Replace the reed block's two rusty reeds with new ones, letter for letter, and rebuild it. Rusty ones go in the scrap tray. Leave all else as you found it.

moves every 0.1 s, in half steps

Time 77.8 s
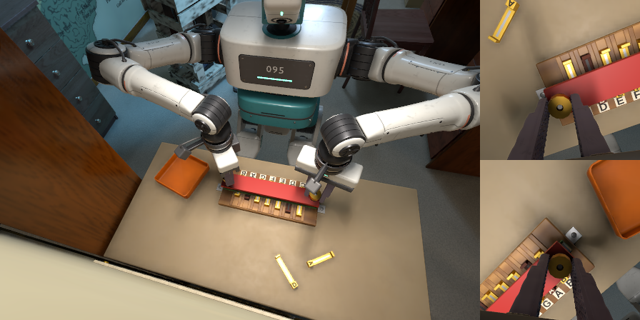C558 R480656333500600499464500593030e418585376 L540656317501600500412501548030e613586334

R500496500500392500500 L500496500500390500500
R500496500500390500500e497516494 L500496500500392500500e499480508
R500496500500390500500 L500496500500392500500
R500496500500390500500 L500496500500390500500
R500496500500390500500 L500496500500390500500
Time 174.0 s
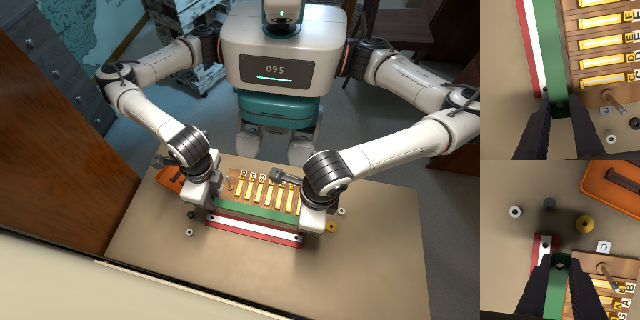C558 R471655317500600499527501596024e419597370 L531655300500600499527501596024e599591327

R534450562e496464515 L534450562
R533464560502500500500e496472513 L533464560
R533478556 L533478558
R527494546 L527494546
R519510533 L520508535
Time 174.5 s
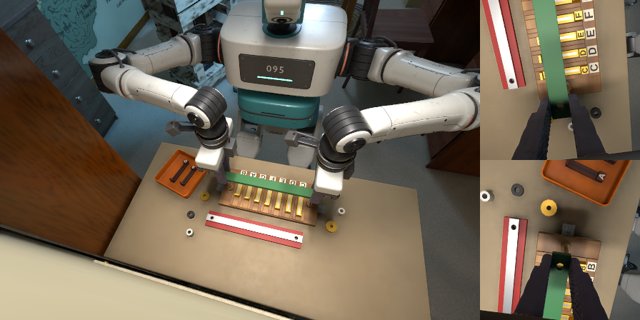C558 R479649331500600499526501596024e418591373 L539649315500600499527501596024e611587332

R511518519 L511518521
R503520508 L503520508
R500516502 L500516502
hold
hold
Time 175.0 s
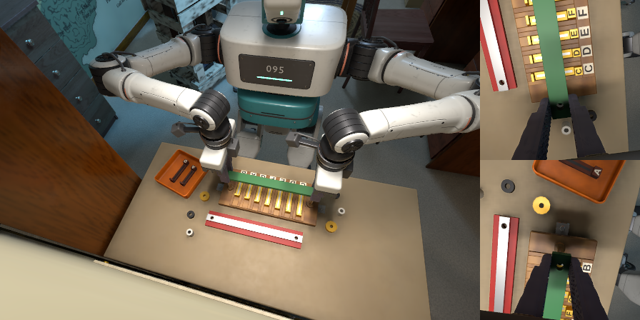C558 R480652333500600500526500596024e417593373 L540653317500600500527500596024e613589332

hold
R500502498 L500502500
R500504498 L500504500
R500508500 L500508500
R500514500 L500514500
R500524500 L500524500
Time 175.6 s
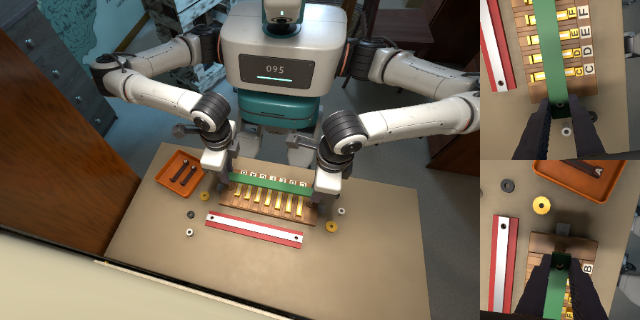C558 R480654333500600500526500597024e417594373 L540654317500600500526500596024e613590332

R500532500 L500532500e504506499
R500524500 L500522500
L500506500
hold
hold
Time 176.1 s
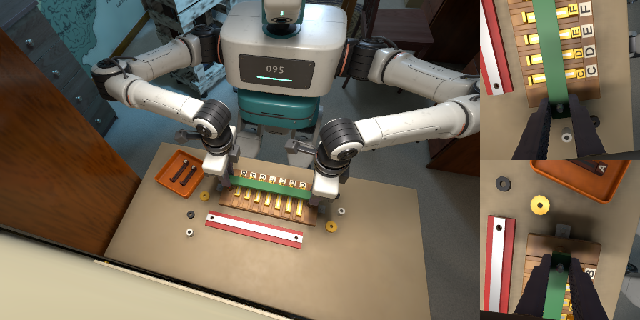C558 R480659333500600500526500597024e416596373 L540659317500600500526500596024e613591332

R500518500 L500518500
R500536500 L500536500
R500546500 L500548500
R500546500 L498546500
R500536500 L500536500
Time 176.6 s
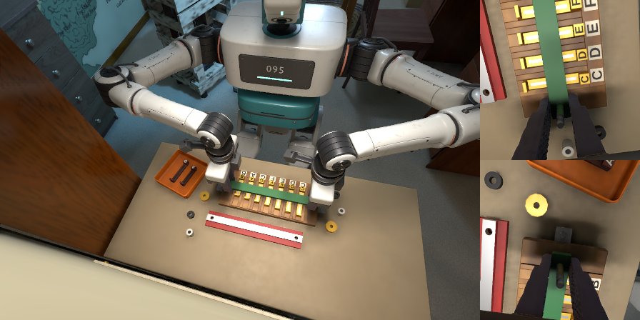C558 R480669333500600500526500596024e416600372 L540669317500600500527500596024e613595331

R500522500 L500522500
R500510500 L500510502
R500504500
L500500500
hold
R500500500500500500510 L500500500500500500510
R500500500500500500509 L500500500500500500509
hold
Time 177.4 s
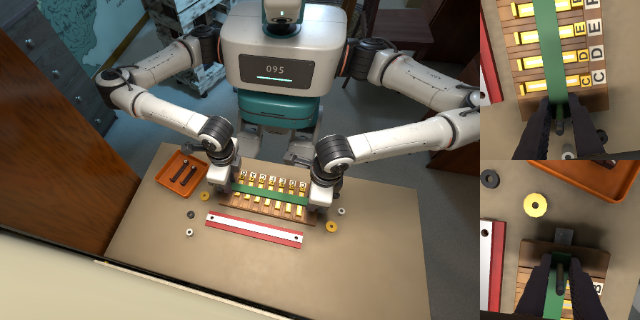C558 R480671333500600500526500597024e416602372 L540671317500600500526500596024e613597330

hold
hold
hold
R500498500 L500498500
R500484500 L500484500
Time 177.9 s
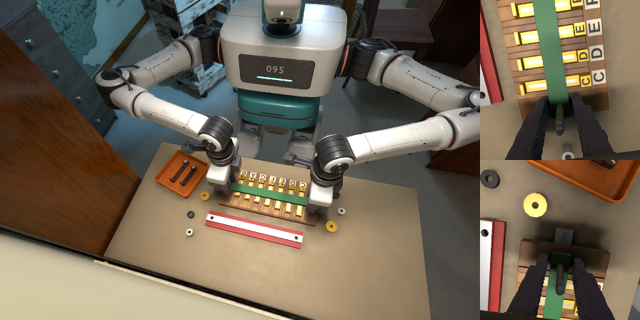C558 R480671333500600500526500597033e416602372 L540671317500600500526500596033e613597330

R500466500 L500466500
R500450500e503470506 L500450500
R500440500 L500440500
R500434500 L500434500e500468510
R497436494 L497436496500500500500e495468509
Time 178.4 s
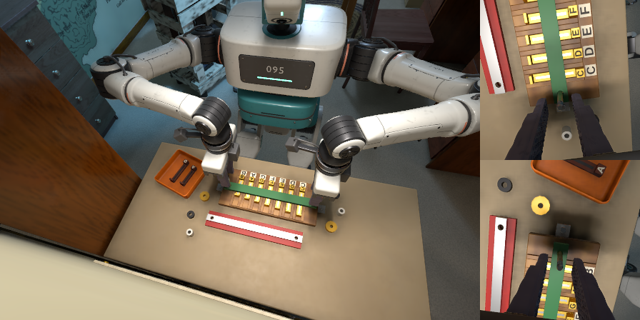C558 R480655333500600500526500597033e416595373 L540655317500600500526500596033e613591332

R486450474 L486450476e482478499
R472470452 L472470450e462488488
R464502437 L464502437
R463532433 L461530433
R466550434 L464548435
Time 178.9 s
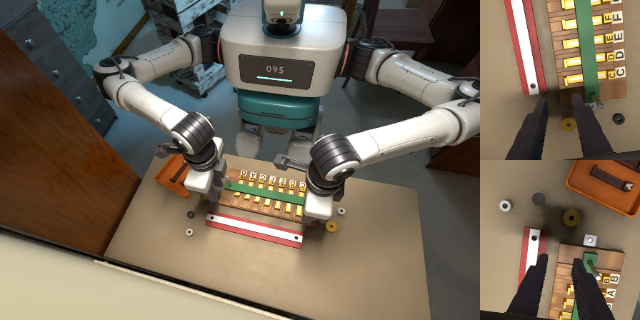C558 R472654319500600500526499597033e419594371 L532654302500600501526499596033e603589329

R469556442 L469556442
R475556455 L477558457
R483550470 L483552470
R491538483 L491540481
R497528492 L497528492
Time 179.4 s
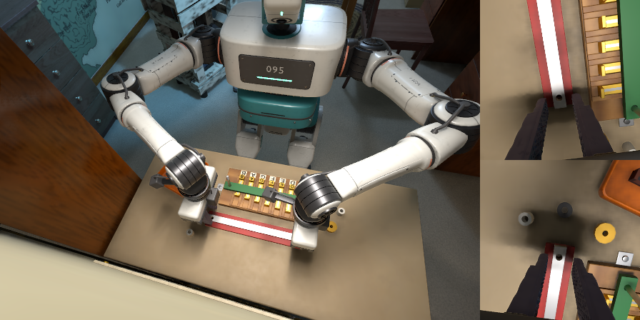C558 R467667309500600500526500597033e420602368 L527667293500600500526499596033e595596325

R498514498 L498514498
R500504500
L500500500
hold
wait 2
R500508500 L500508500
